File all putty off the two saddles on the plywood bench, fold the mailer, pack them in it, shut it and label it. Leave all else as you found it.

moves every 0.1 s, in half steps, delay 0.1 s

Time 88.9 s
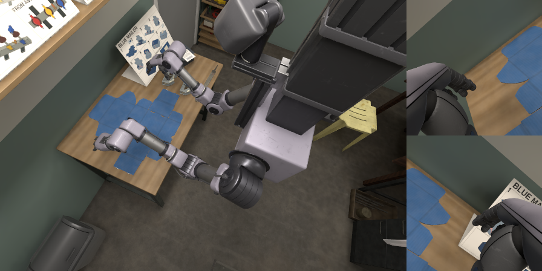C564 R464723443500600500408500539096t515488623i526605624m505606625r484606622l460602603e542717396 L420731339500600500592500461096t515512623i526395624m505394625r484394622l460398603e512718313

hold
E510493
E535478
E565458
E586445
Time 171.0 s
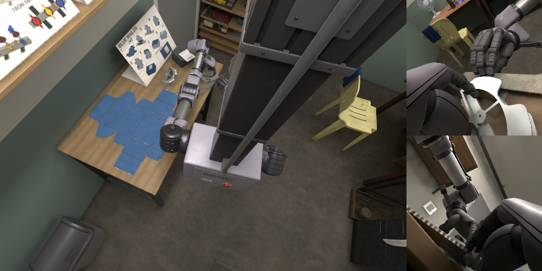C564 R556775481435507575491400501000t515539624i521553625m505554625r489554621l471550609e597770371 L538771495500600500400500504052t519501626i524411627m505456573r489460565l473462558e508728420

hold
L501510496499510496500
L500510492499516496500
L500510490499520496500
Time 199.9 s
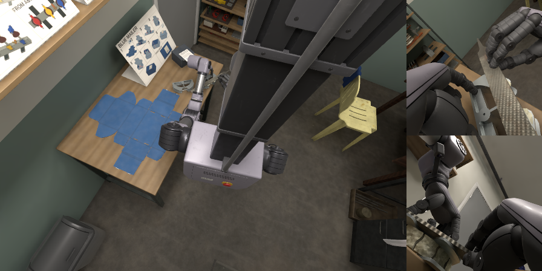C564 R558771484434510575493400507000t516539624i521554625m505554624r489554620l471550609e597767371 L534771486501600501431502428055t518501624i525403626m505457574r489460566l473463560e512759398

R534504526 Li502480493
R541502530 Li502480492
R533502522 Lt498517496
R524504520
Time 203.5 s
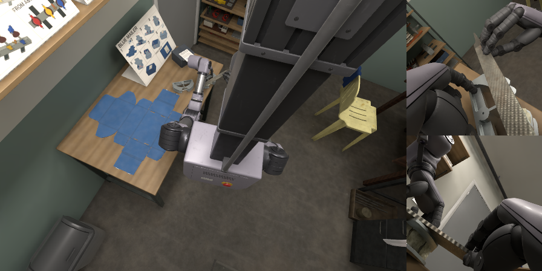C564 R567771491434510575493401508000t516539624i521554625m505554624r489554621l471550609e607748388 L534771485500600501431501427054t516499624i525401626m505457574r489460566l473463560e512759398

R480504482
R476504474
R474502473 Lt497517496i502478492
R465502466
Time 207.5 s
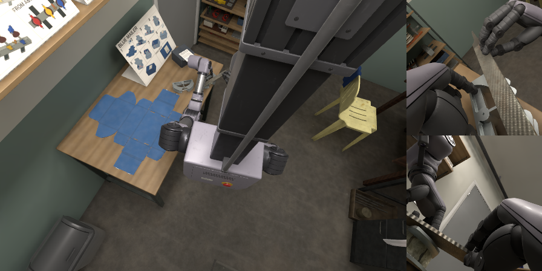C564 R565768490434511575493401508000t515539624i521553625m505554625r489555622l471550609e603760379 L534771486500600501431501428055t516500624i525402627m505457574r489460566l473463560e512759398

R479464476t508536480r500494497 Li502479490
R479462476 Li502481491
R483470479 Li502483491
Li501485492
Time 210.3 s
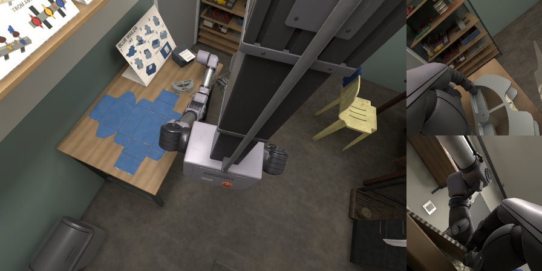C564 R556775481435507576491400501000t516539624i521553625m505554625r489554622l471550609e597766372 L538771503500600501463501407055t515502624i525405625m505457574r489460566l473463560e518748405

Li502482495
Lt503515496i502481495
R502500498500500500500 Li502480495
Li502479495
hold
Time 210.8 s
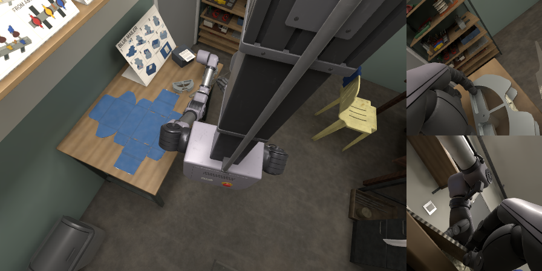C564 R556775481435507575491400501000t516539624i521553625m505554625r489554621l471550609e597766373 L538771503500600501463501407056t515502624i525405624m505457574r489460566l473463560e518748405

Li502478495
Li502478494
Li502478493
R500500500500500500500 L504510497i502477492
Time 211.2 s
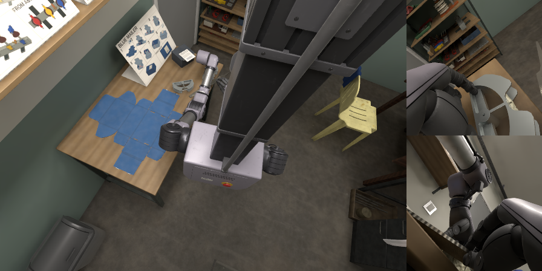C564 R556775481435507575491400501000t516539624i521553625m505554625r489554621l471550609e597766372 L538771503500600501463501407056t516501624i525404626m505457574r489460566l473463560e518748405

L505510495502490500500
L511510492502480500500i502476491
L514510491502474498500
L514510491502472498500i502477491
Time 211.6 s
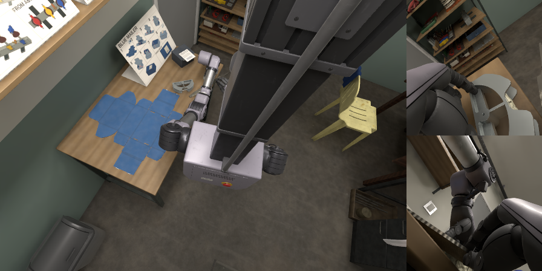C564 R555775481435507575491400501000t516539624i521553625m505554625r489554621l471550609e598766373 L539771502500600501472501404055t516500624i525402627m505457574r489460566l473463560e520748404

L513510491502474500500i502477490
L514510491502474500500
L514510489504472499500
L514510489504472499500
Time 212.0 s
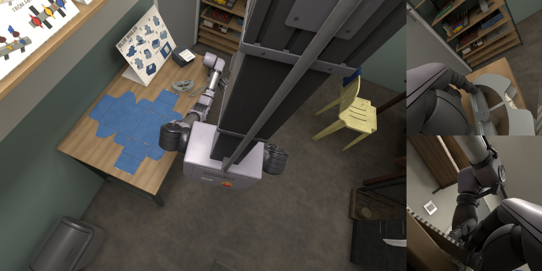C564 R555775481435507575491400501000t516539624i521553625m505554625r489554621l471550609e597766373 L541771501500600501491501400055t516500624i525402627m505457574r489460566l473463560e524748402

L514510489502474500500
L514510491504474499500i502479490
L511510494504480499500i502481491
Li501483491
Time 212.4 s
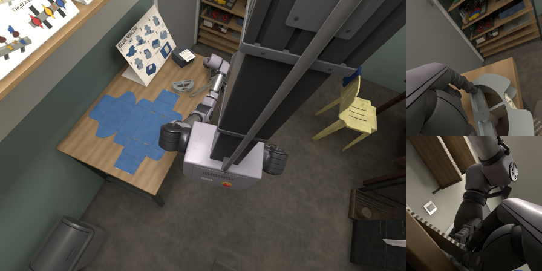C564 R556775481435507575491400501000t516539624i521553625m505554625r489554621l471550609e598766373 L543771500500600501509501400055t515499624i525401627m505457574r489460566l473463560e528748400

Lt503518496i502484492
Li501486492
L503510495
Li501484495
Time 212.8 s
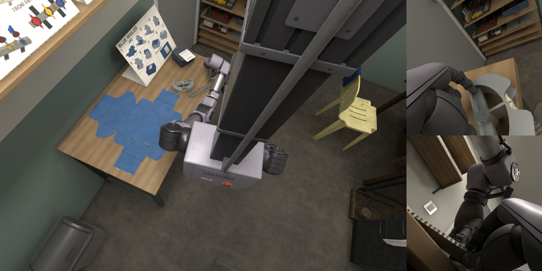C564 R556775481435507575491400501000t516539624i521553625m505554625r489554621l471550609e597766373 L543771500500600501511501401055t516500624i525403623m505457574r489460566l473463560e529747399

Li501483496
R504500497
hold
Li502483496
Li502482496
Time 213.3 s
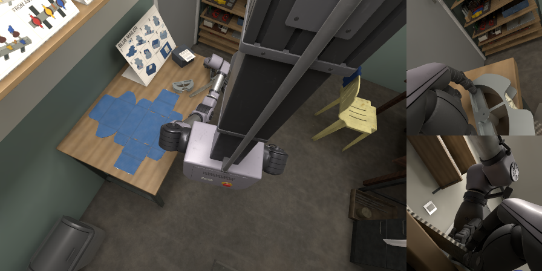C564 R556775481435507575491400501000t516539624i521553625m505554625r489554621l471550609e598766372 L543771500500600501511501401055t516500624i525403624m505457574r489460566l473463560e529747399

hold
Lt501517496
hold
R498498500 L503512495i502481494
R490498502 L503516495
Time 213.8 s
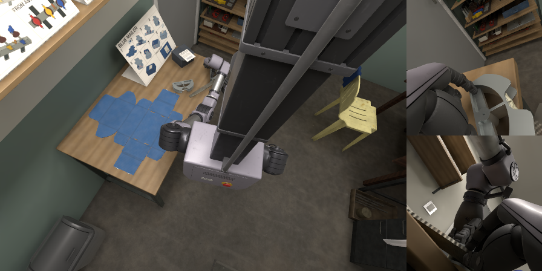C564 R556775481435507575491400501000t516539624i521553625m505554625r489554621l471550609e598766372 L543771500500600501511501401055t516500624i525403626m505457574r489460566l473463560e529747399

R489500504 L504518497
R496500509
R503500514t506535480m500488493r500496499 L501518496
R508498517 Li502481492
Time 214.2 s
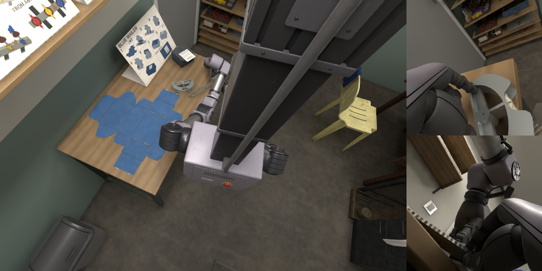C564 R555776481435507575491400501000t516539624i521553625m505554625r489554621l471550609e598764374 L544771500500600501511501401055t515499624i525402627m505457574r489460566l473463560e529747400

Lt502518496
R487496497
R472498483i498480490r500495498
R464498475 Li502481491
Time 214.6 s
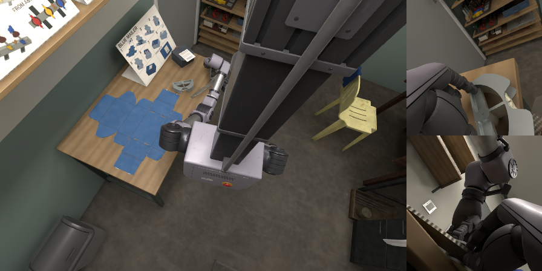C564 R556776483435507575491400501000t515539623i521553625m505554625r489554622l471550609e599763376 L543771500500600501511501401055t516499624i525402627m505457574r489460566l473463560e529747400

R472498481 Li502482491
R496498503 Li501484492
R517498521 Li501486492
R526496529
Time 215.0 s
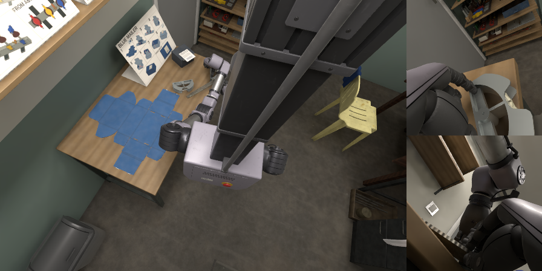C564 R553776479435507575491400501000t516539624i521553625m505553624r489554622l471550609e595767371 L543771500500600501511501401054t516499624i525402625m505457574r489460566l473463560e529747400

R517496523 Li501485495
R494498501 Li501485496
R474498483 Li501484497
R464498473
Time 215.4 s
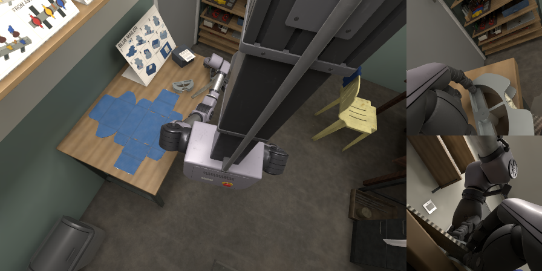C564 R556776483435507575491400501000t515539623i521553625m505554625r489554622l471550609e599763376 L543771500500600500511500401054t516499624i525403623m505457574r489460566l473463560e529747400

R474498481
R496498503 Li501484496
R517498521
R526498529
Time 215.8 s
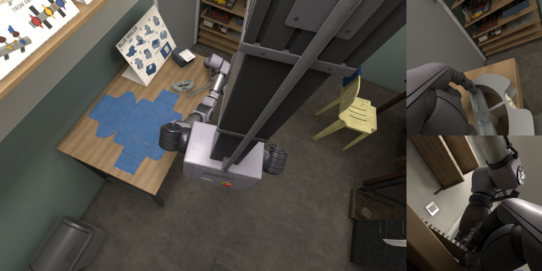C564 R552776479435507575491400501000t516539623i521553625m505553624r489554622l471550609e595767371 L543771500500600501511501401054t516499625i525402625m505457574r489460566l473463560e529747400

R519496523 Li502484495
R494496501t506535481m500488494r500494497
R474498483
R464500475
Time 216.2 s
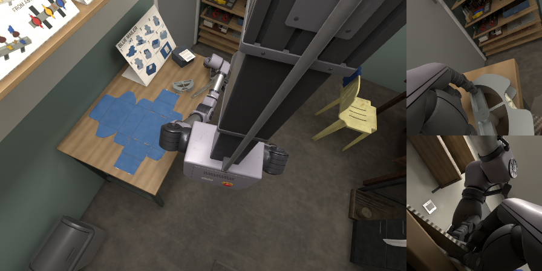C564 R556775483435507575491400501000t515539623i521553625m505554625r489554622l471550609e599763376 L543771500500600501511501401055t516499624i525402626m505457574r489460566l473463560e529747399

R474498481
R496498503
R517498521r500496498
R526498529
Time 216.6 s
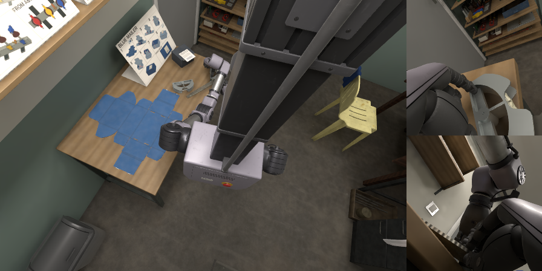C564 R552776479435507575491400501000t516539624i521553625m505553625r489553621l471550609e595767371 L543771500500600501511501401054t516499625i525401626m505457574r489460566l473463560e529747400

R519496523 Li502484494
R494496501
R479498486
R481500488 Li501483493
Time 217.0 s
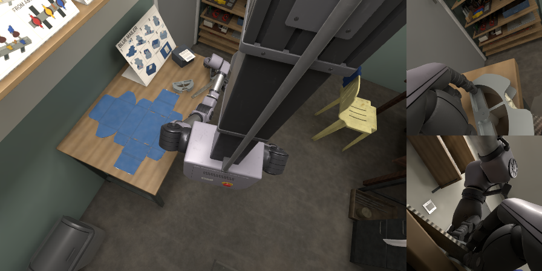C564 R556775483435507575491400501000t515539623i521553625m505554625r489554622l471550609e599763376 L543771500500600501511501401054t516499624i525402626m505457574r489460566l473463560e529747399

hold
hold
R494498499
hold
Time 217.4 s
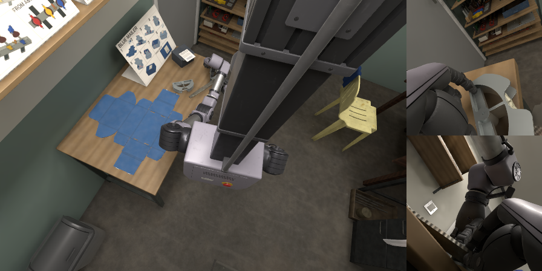C564 R555776481435507575491400501000t515539623i521553625m505554625r489554621l471550609e597765373 L543771500500600501511501401054t516499625i525402625m505457574r489460566l473463560e529747400

hold
Lt503518496
Li502482495
R499498504
R506498509
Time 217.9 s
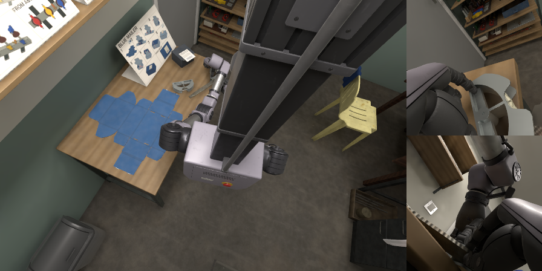C564 R555776481435507575491400501000t515539623i521553625m505554625r489554621l471550609e597765373 L543771500500600501511501401054t516499625i525401626m505457574r489460566l473463560e529747400

R511498514
R513498516
R501498504
R481498486
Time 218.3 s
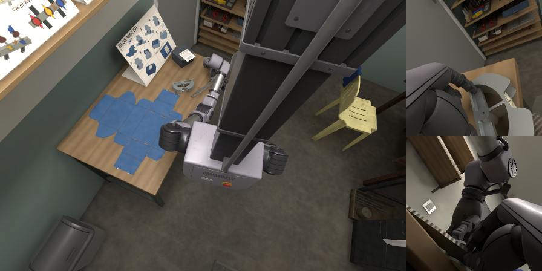C564 R557776483435507575491400501000t515539623i521553625m505554625r489554621l471550609e599761377 L543771500500600501511501401054t516499625i525401626m505457574r489460566l473463560e529747400

R468498474
R468500472
R485498489
R510500508 Lt502519496
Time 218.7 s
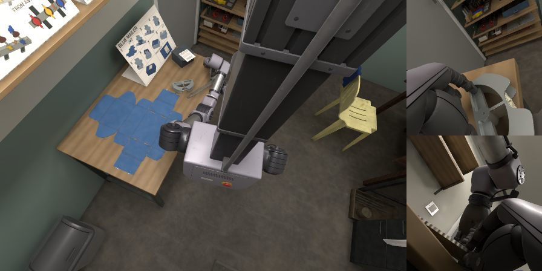C564 R552776479435507575491400501000t515539623i521553625m505554625r489554621l471550609e595768370 L543771500500600501511501401054t516499625i525401626m505457574r489460566l473463560e529747400

R526498525 Li501484493
R528498529 Lt501519495
R513498512 Lt501519495
R488498490
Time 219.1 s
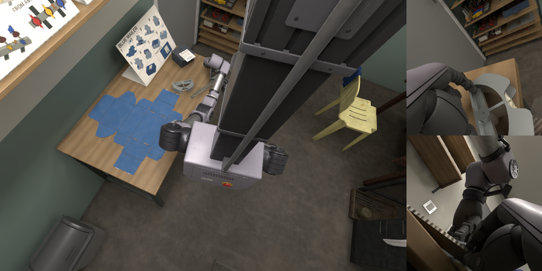C564 R557775483435507575491400501000t516539623i521553625m505554625r489554622l471550609e599762376 L543771500500600501511501401054t516499624i525402625m505457574r489460566l473463560e529747400

R470500473
R468500472 Li502482494
R485498489
R510500508
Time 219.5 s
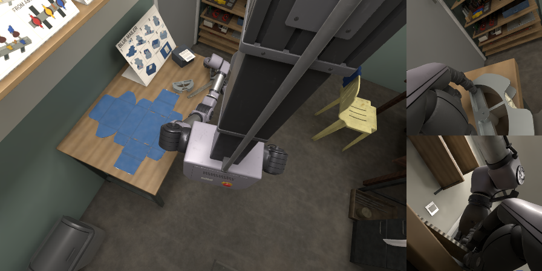C564 R552775479435507575491400501000t515539623i521553625m505554625r489554621l471550609e595768370 L543771500500600501511501401054t516499624i525402625m505457574r489460566l473463560e529747400

R525500523i498479489r500496498
R528498527
R511498512 Li502482495
R488498490
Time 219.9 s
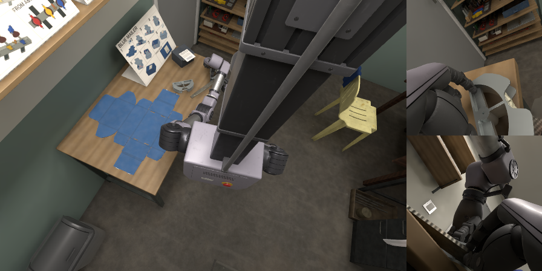C564 R557775483435507575491400501000t515539623i521553625m505554625r489554621l471550609e599763376 L543771500500600501511501401054t516499624i525402625m505457574r489460566l473463560e529747400

R470500475
R468500472
R485500487
R510500508
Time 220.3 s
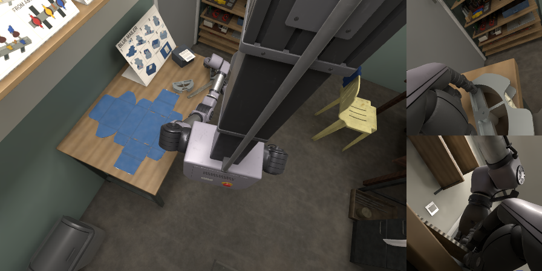C564 R552775479435507575491400501000t515539623i521553625m505554625r489554621l471550609e595768370 L543771500500600501511501401054t516498624i525401626m505457574r489460566l473463560e529747400

R525498523
R528498527
R511498512 Lt501519496
R488498492
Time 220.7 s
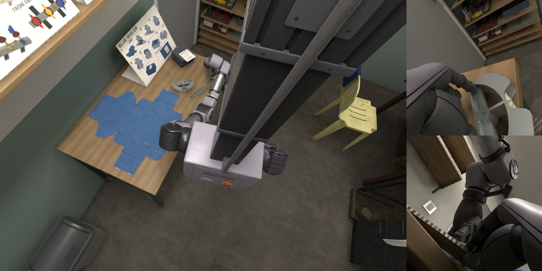C564 R557775483435507575491400501000t515539623i521553625m505554625r489554621l471550609e599763376 L543771500500600501511501401054t516498624i525401626m505457574r489460566l473463560e529747400

R480500484 Li502483493
hold
R495500497 Li501484493
Li502484493
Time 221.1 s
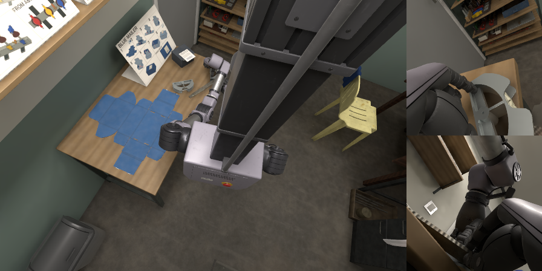C564 R554775481435507575491400501000t515539623i521553625m505554625r489554621l471550609e597765373 L543771500500600501511501401054t516498625i525401626m505457574r489460566l473463560e529747400

Li501484492
Li501485492
Li501487492
R502500498 L502516491
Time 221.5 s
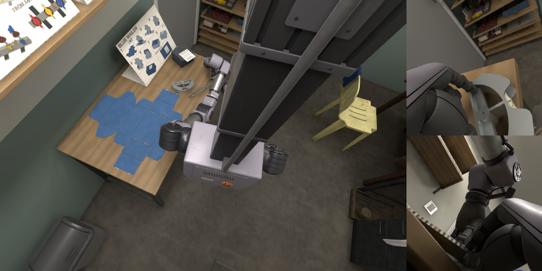C564 R554775481435507575491400501000t515539623i521553625m505554625r489554621l471550609e597765373 L543771500500600501511501401054t516499625i525401626m505457574r489460566l473463560e529747400

R509500496 L502512491
R511500496 L503512493502504500500i501486497
R507500496 L501510496504510501500t500518496
Rm500488493r500497499 L499510496504514501500
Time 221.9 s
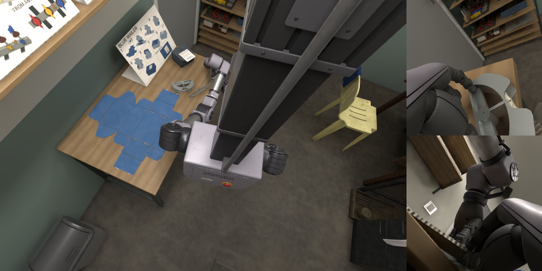C564 R556775481435507575491400501000t515539623i521553625m505554625r489554621l471550609e597766372 L543771500500600501509501400054t518499625i525402623m505457574r489460566l473463560e529747400

L497510496502516500500t498517496i501485497
L496510493502518500500t497517496i501484497
L500510488502520502500t495517495
L500512490502516502500
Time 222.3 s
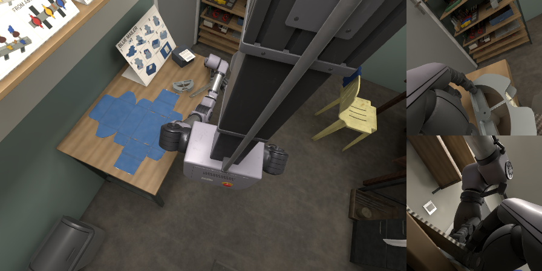C564 R556775481435507575491400501000t515539623i521553625m505554625r489554621l471550609e598766372 L544771499501600502496502400055t519500625i525402626m505457574r489460566l473463560e527749399

Lt494517496i501485495
L497512495t494517496i501485495
L497512495500502500500t493517496
Li501485494
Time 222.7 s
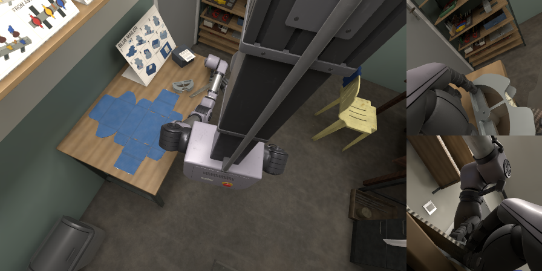C564 R556775481435507575491400501000t515539623i521553625m505554625r489554621l471550609e598766372 L544771499501600502492502400054t518499625i525401626m505457574r489460566l473463560e527750399

hold
Lt494517495
hold
R495500497
hold
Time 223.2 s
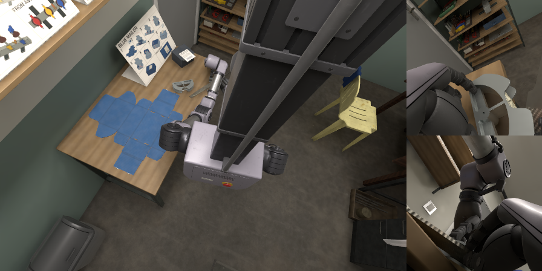C564 R556775481435507575491400501000t515539623i521553625m505554625r489554621l471550609e598766372 L544771499501600502492502400054t517499624i525402625m505457574r489460566l473463560e527750399

Lt494517496i501484495
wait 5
Lt495518496
hold
hold
R496500503 L497516496
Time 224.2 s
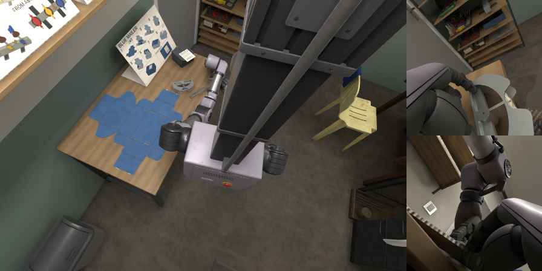C564 R556775481435507575491400501000t515539623i521553625m505554625r489554621l471550609e597766372 L544771499501600502492502400054t516499625i525401625m505457574r489460566l473463560e527750399

R495500507 L497518496
R500500512 L495520497
R506498517
R510498518 L497520495i501485495
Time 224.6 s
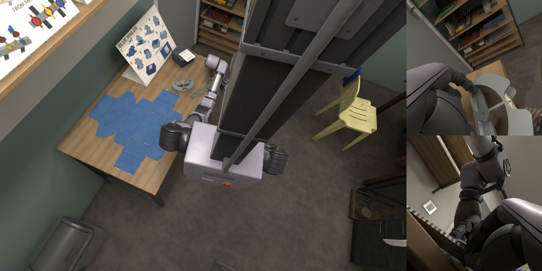C564 R556776482435507575491400501000t516539623i521553625m505554625r489554621l471550609e598764374 L544771499501600502492502400054t515498625i525401625m505457574r489460566l473463560e527749399

R507498515
R492498500 Li501485496
R474498483500500500500t506534482m500487493r500496498 Lt497518496
R462500475
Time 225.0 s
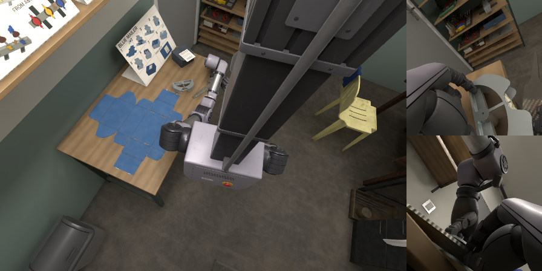C564 R558775483435507575491400501000t515539623i521553625m505554625r489555622l471550609e600761378 L544771499501600502492502400054t514499625i525402626m505457574r489460566l473463560e527750399

R465498477
R489498494 Lt499518495i501486495
R511498514
R526498525
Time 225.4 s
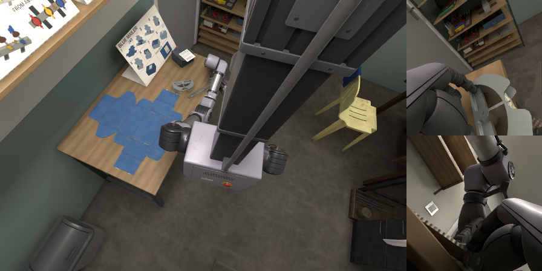C564 R554776480434507575491400501000t516539624i521553625m505553625r489554621l471550609e596767371 L544771499501600501491501400054t515498624i525400626m505457574r489460566l473463560e527749399

R523498524 Lt499519496
R502498508
R477498486
R464500475 Lt500518496
